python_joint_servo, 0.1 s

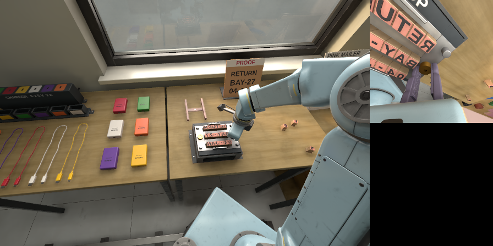R joints -33 25 8 120 -17 41 117, 388 269 84, 1 0 -100, 99 13 1, 21. Torso joints 502. Base. Camera -4 229 628, 45 35 -82, 62 -78 0
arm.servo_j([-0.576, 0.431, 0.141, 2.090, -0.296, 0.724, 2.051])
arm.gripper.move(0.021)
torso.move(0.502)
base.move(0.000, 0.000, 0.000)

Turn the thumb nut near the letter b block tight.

arm.servo_j([-0.603, 0.425, 0.100, 2.097, -0.266, 0.713, 2.169])
arm.gripper.move(0.016)
